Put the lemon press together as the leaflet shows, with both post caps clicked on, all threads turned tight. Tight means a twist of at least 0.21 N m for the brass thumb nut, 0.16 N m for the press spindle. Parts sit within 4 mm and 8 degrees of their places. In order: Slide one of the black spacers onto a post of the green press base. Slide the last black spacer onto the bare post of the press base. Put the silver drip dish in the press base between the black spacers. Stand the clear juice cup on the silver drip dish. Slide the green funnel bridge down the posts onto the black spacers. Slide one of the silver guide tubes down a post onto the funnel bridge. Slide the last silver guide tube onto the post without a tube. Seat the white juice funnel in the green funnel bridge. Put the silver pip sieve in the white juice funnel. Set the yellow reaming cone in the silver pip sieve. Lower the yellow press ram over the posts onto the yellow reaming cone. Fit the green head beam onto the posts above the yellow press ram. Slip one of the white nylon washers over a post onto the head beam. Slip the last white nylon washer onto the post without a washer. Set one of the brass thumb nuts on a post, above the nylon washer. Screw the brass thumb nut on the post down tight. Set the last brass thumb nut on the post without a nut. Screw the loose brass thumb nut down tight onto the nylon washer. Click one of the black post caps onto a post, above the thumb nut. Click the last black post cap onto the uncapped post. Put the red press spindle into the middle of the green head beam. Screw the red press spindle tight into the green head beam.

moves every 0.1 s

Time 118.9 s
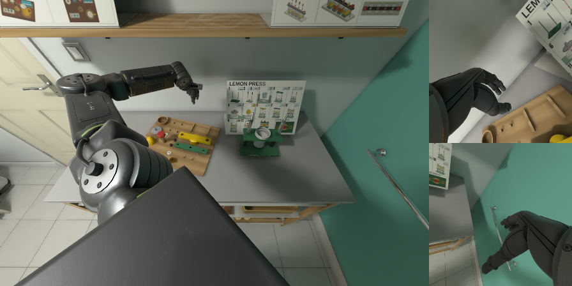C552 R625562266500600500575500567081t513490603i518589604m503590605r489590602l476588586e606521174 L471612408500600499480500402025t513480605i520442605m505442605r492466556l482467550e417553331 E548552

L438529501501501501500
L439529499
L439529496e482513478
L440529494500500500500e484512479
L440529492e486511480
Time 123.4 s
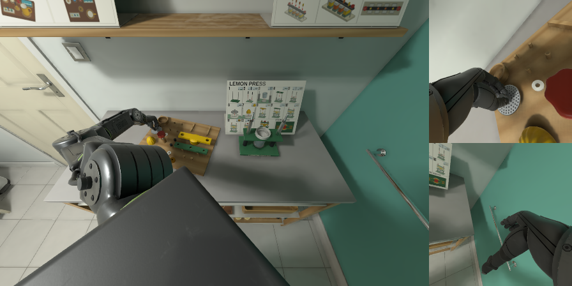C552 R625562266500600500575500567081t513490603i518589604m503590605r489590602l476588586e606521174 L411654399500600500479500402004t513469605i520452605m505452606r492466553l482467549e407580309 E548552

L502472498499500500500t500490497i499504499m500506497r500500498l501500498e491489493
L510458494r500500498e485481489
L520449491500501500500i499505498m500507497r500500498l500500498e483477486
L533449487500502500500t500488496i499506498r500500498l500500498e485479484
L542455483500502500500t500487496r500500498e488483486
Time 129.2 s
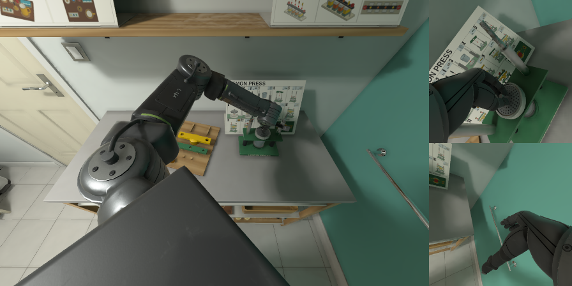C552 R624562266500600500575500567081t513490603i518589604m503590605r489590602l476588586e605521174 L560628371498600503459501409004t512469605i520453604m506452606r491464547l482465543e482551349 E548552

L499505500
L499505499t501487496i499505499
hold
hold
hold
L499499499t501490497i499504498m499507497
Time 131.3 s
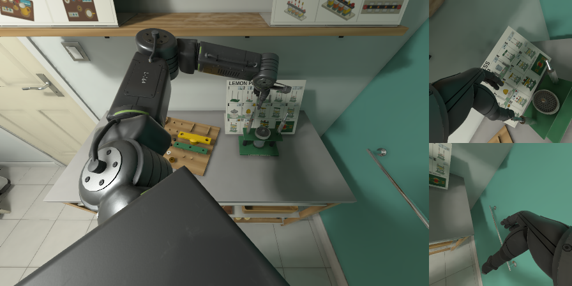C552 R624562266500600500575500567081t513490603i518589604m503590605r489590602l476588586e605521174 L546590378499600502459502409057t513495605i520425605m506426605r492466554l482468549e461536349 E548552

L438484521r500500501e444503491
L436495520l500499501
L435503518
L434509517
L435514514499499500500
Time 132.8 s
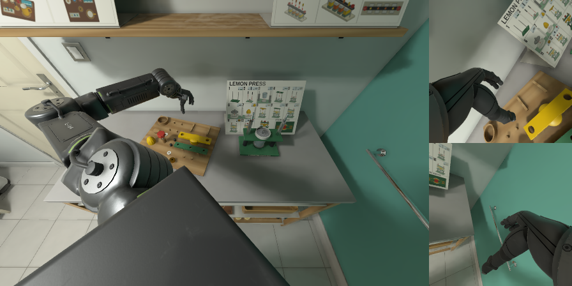C552 R625562266500600500575500567081t513490603i518589604m503590605r489590602l476588586e606521174 L464611392499600501461501408061t513498604i520424605m506424605r492466555l482467550e404561315 E548552

L441531493500499500500e484510468
L441532491e486510468
L441532490e489509472
L442533488e491508474
L443534486499499500500e493508476
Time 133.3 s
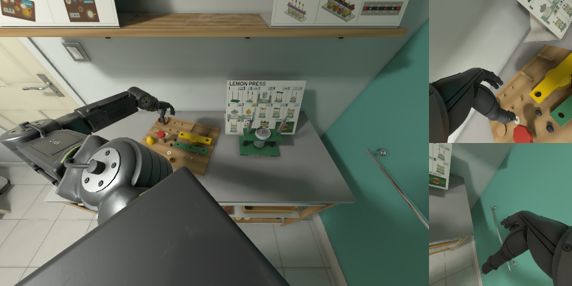C552 R625562266500600500575500567081t513490603i518589604m503590605r489590602l476588586e606521174 L438625388500600501461501408061t513498604i520424605m506424605r492466555l482467550e398566301 E548552

L443534484e494509476
L445534483e496511478
L447534481e498515479
L453533482e501518483
L466531485
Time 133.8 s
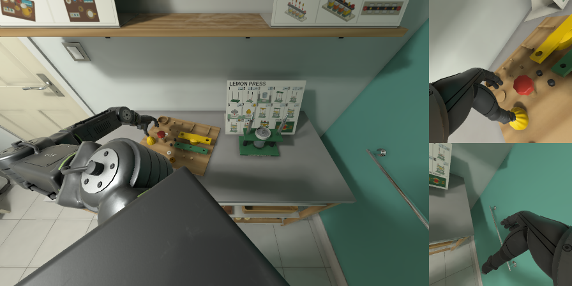C552 R625562267500600500575500567081t513490603i518589604m503590605r489590602l476588586e606521175 L414641381500600500462500408061t513498604i520424605m506424605r492466555l482467550e396572291 E548552

L480526490
L491516495
hold
hold
hold
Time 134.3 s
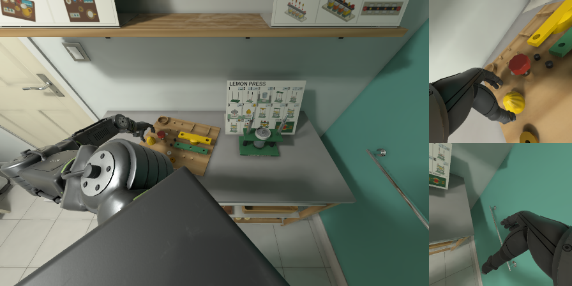C552 R625562266500600500575500567081t513490603i518589604m503590605r489590602l476588586e606521174 L409648379500600500462500408061t513498604i520424605m506424605r492466555l482467550e397576290 E548552

hold
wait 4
L501504498
L501509498
L501513498
L500515499
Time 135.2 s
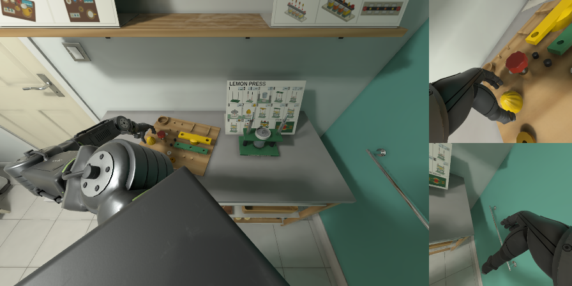C552 R625562267500600500575500567081t513490603i518589604m503590605r489590602l476588586e606521175 L409650379500600500462500408061t513498604i520424605m506424605r492466555l482467550e398577291 E548552

L500515499
L500513499t500497500i500503500m500503500
L500509499t500492500i500508500m500508500
L500506499t500488500i500512500m500512500
Lt500497500i500501500m500501500
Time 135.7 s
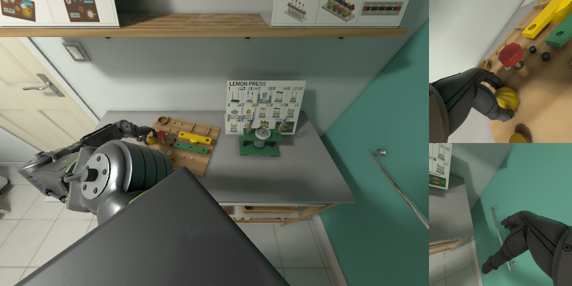C552 R625562266500600500575500567081t513490603i518589604m503590605r489590602l476588586e606521174 L409656379500600500462500408047t513491605i520431605m506431605r492466555l482467550e400581292 E548552

Lt500492500i499503500m500503500r500500498l500500498
Lt500492499i499503499m500503499l501500498
Lr500500497
Lt500494499i500505500m500505499l501500498
L499497499t501493499r500500498
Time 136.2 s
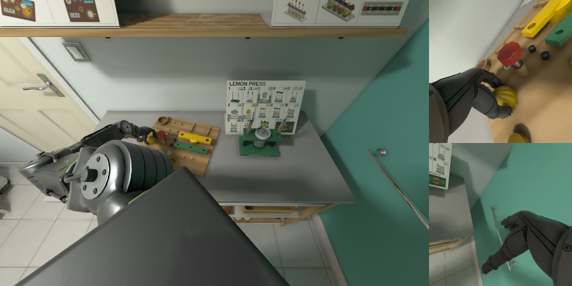C552 R625562266500600500575500567081t513490603i518589604m503590605r489590602l476588586e606521174 L409657379500600500462500408041t512487604i520433605m506433605r492466553l482467548e400581292 E548552

L500485499r500500498l500500498
L501469499500501500500r500500498l500500498
L504453498500503499500
L508442498500506499500t500493499r500499498l500499498
L514437497500507500500
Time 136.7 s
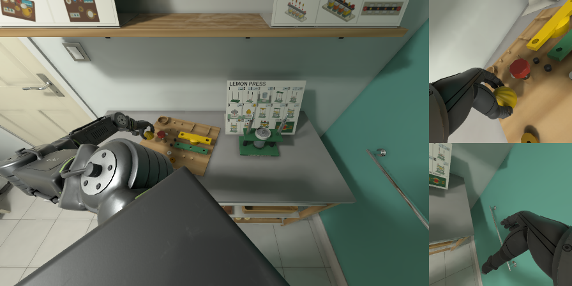C552 R625562266500600500575500567081t513490603i518589604m503590605r489590602l476588586e607521174 L410645379500600500460500408041t513487604i520434606m506434605r492466550l482467545e396573289 E548552

L520436497500508500500e491473492
L527438496500509500500e493477493
L533441495500510499500r500499499e495480496
L539445495500510499500e497482501
L544449495500510499500e499484507
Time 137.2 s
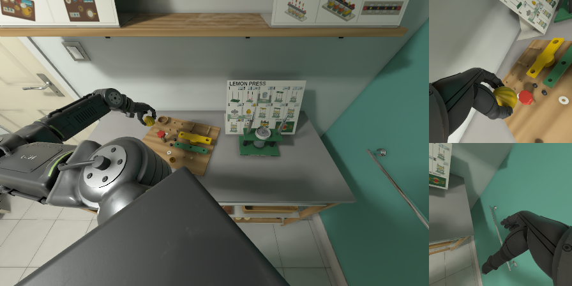C552 R625562267500600500575500567081t513490603i518589604m503590605r489590602l476588586e606521175 L421618378500600500448500414041t513487604i520434606m506434605r492465549l482466544e393562287 E548552

L548453494500510500500e501487512
L552456494500511500500
L554460494499511499500
L556463494499510499500
L558466494500510499500
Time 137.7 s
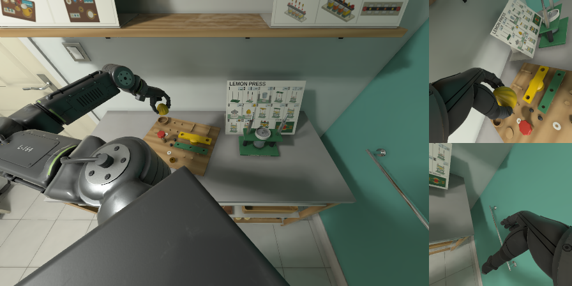C552 R625562267500600500575500567081t513490603i518589604m503590605r489590602l476588586e606521175 L445597376500600500434500424041t513487604i520434606m506434605r492465548l482466544e394556294 E548552

L559468494500510499500
L560470494500509499500e513495535
L561472495500508500500e517494540
Re499498500 L562474495500507500500e520495542
L563476495500506499500
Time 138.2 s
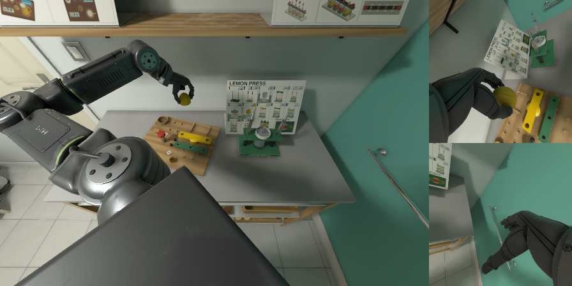C552 R625562266500600500575500567081t513490603i518589604m503590605r489590602l476588586e606521174 L472584374499600500425499434041t513487604i520434606m506434605r492465548l482466544e400552310 E548552

L563478495500504499500
L563481495
L564483495
L565484496
L566487496501499499500
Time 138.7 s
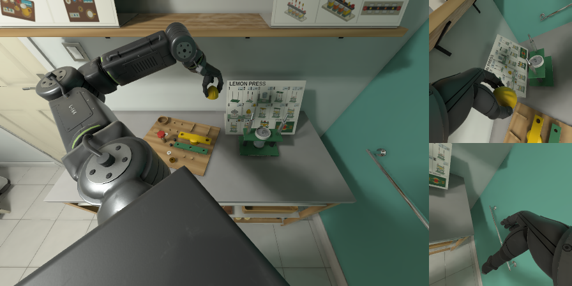C552 R625562266500600500575500567081t513490603i518589604m503590605r489590602l476588586e606520174 L501576372499600499423499437041t513487604i520434606m506434605r492465548l482466544e415549330 E548552

L567490496501496499500
L566495496501493499500
L566500496500491499500
L566506497500490499500e562494527
L564513498501489500500e564495522
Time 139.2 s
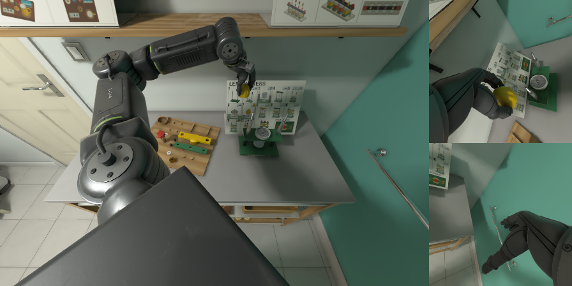C552 R624562266500600500575500567081t513490603i518589604m503590605r489590602l476588586e606520174 L530575371500600499429499429041t513487604i520434606m506434605r492465548l482466544e440546345 E548552

L561523498501488500500e560496516
L555532498501487500500e557497511
L547542499501487499500e552502507
L538550500501487499500
L528558500501488499500
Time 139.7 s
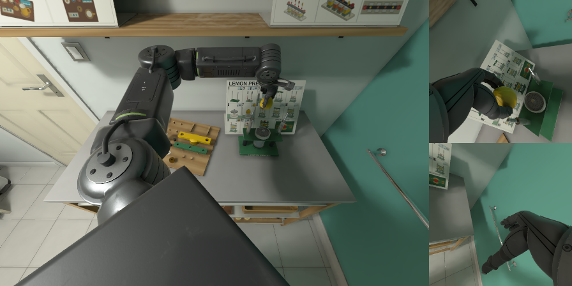C552 R624562266500600500575500567081t513490603i518589604m503590605r489590602l476588586e605520174 L552587371500600499443499418041t513487604i520434606m506434605r492465548l482466544e464545350 E548552

L520562500501489499500
L512563500501490500500
L506560500501491500500e521525497
L502551500501494500500e514521497
L499538500501496499500e509514498
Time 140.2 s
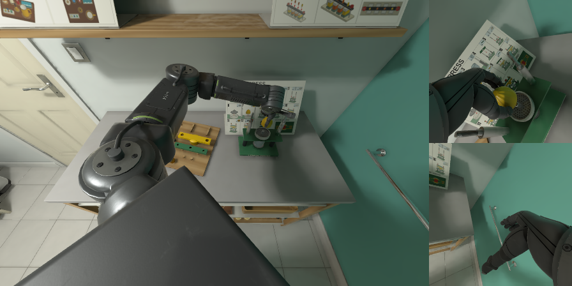C552 R624563266500600500575500567081t513490603i518589604m503590605r489590602l476588586e605520174 L561616371500600499457499410041t513487604i520434606m506434605r492465548l482466544e475557349 E548552

L498523500e505509499
Le502506499
hold
hold
hold
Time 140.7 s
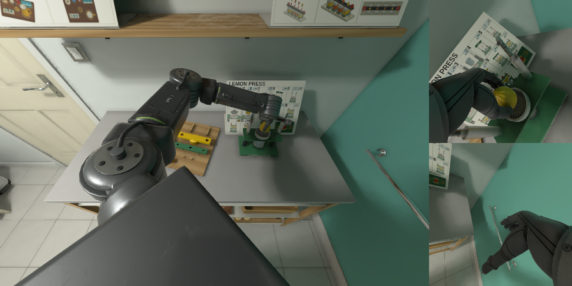C552 R624562266500600500575500567081t513490603i518589604m503590605r489590602l476588586e605520174 L561622371500600500458500409041t513487604i520434606m506434605r492465548l482466544e476559349 E548552

hold
hold
L498499499
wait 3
L499500500
L499501499
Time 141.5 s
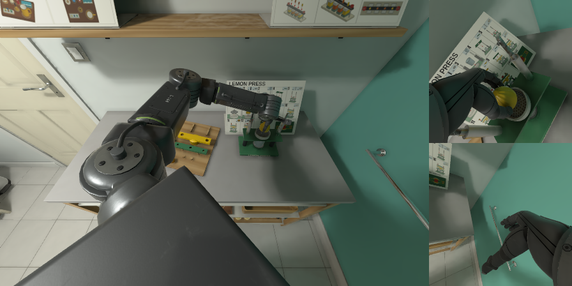C552 R624562266500600500575500567081t513490603i518589604m503590605r489590602l476588586e605520174 L560622371500600500458500409041t513487604i520434606m506434605r492465548l482466544e476559349 E548552

hold
L498503498
L498504499
L499505499
L499505499
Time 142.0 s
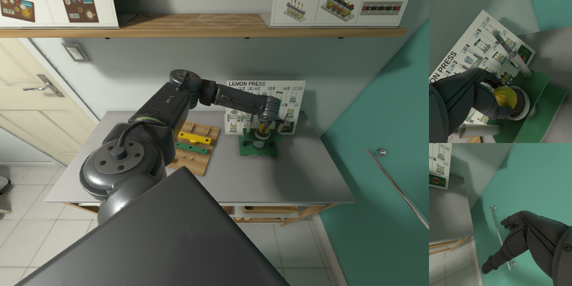C552 R624562266500600500575500567081t513490603i518589604m503590605r489590602l476588586e605520174 L560624371500600500458500409041t513487604i520434606m506434605r492465548l482466544e476560349 E548552

L499505499
L499505500
L499505500
L499505499
L499505499
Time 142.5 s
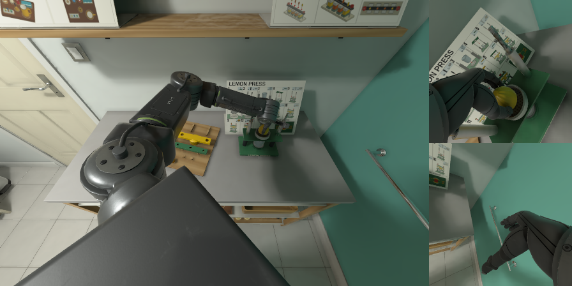C552 R624562266500600500575500567081t513490603i518589604m503590605r489590602l476588586e605520174 L560626371500600500458500409041t513487604i520434606m506434605r492465548l482466544e476561349 E548552

L499505499
L499505499
L499505499
L499505499
L499505500
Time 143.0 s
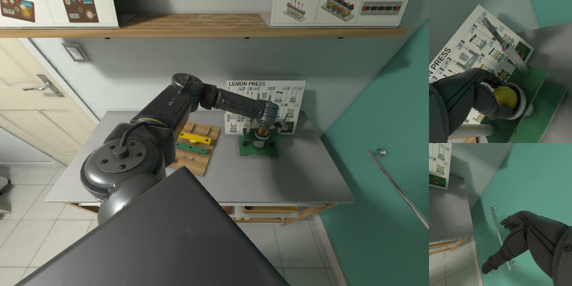C552 R624562266500600500575500567081t513490603i518589604m503590605r489590602l476588586e605520174 L560629371500600500458500409041t513487604i520434606m506434605r492465548l482466544e477563348 E548552

hold
L499502499
hold
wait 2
L500499499t500496500i500502500m500502500
L500498499t500501500i500501500m500501500
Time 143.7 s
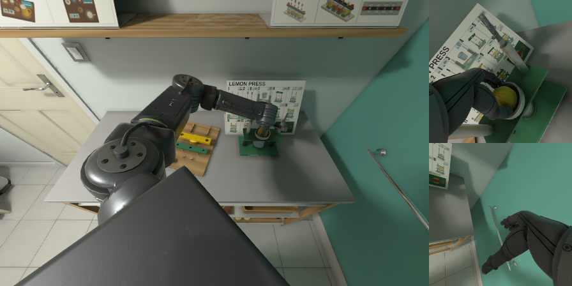C552 R624562266500600500575500567081t513490603i518589604m503590605r489590602l476588586e605520174 L560630371500600500458500409041t513487604i520434606m506434605r492465548l482466544e477563348 E548552

Li500499500m500499500
L499498500t500501500i500498500m500498500
Lt500502500i500497500m500497500
L499496500t500503500i500497500m500497500
L499485499t500507500i500493500m500493500r500501502l500500501
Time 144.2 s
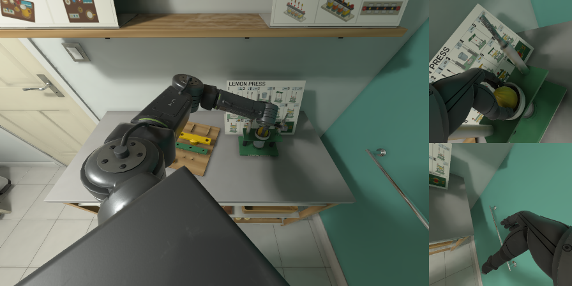C552 R624562266500600500575500567081t513490603i518589604m503590605r489590602l476588586e605520174 L560629371500600500458500409047t512490604i520431606m506431605r492465548l482466544e477563348 E548552

L499470499r500502503e497484503
L497453499500498500500r500501505l500501504
L493443499500497500500
Re501500502 L483439499500495500500t500506500i500495500m500495500l500500503e484470503
Re501500501 L471443500500494500500t500505500r500500502l500500501e476462502
